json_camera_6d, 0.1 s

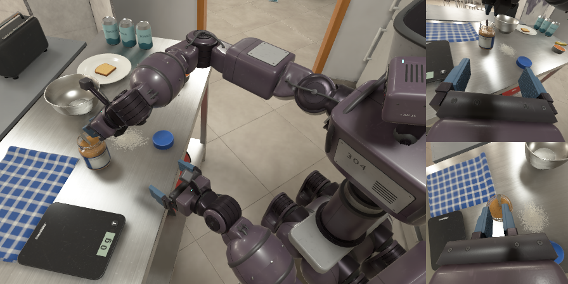R -325 -40 773, -76 23 60, 29 -71 64, 21. L -113 96 735, -78 -40 48, 62 -57 53, 94. Camera 741, 5 -65 -76
{"right": {"position": [-0.325, -0.040, 0.773], "rotation": [-0.578, -0.667, -0.470, 0.293, -0.708, 0.643], "gripper": 0.021}, "left": {"position": [-0.113, 0.096, 0.735], "rotation": [-0.058, -0.713, -0.699, 0.621, -0.574, 0.534], "gripper": 0.094}}

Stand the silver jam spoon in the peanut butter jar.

{"right": {"position": [-0.291, -0.048, 0.749], "rotation": [-0.644, -0.641, -0.417, 0.293, -0.710, 0.640], "gripper": 0.021}, "left": {"position": [-0.113, 0.096, 0.735], "rotation": [-0.059, -0.713, -0.699, 0.621, -0.574, 0.533], "gripper": 0.094}}
